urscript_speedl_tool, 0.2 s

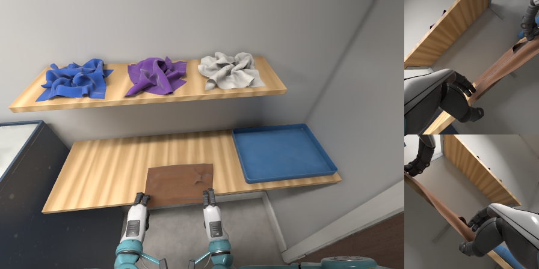R 19 621 259, -9 54 83, -6 -84 54, 40, tips 15 19 124, 21 74 126, 4 74 125. L -186 616 233, -7 77 64, 8 64 -76, 40, tips 15 -20 124, 21 -74 125, 5 -74 125. Base. Camera 612, 0 74 67, 100 0 0

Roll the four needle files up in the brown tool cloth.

speedl(in_tool([0.000, 0.003, 0.000, 0.00, 0.00, 0.00]), a=5) # right
rq_move(150) # right
set_thumb([0.000, 0.000, 0.000]) # right
set_index([0.000, 0.000, 0.000]) # right
set_middle([0.000, -0.005, 0.000]) # right
speedl(in_tool([0.000, 0.000, 0.000, 0.02, 0.00, 0.00]), a=5) # left
rq_move(153) # left
set_thumb([0.000, 0.000, 0.000]) # left
set_index([0.000, 0.000, 0.000]) # left
set_middle([-0.005, 0.002, 0.001]) # left
set_base([0.000, 0.000, 0.00])
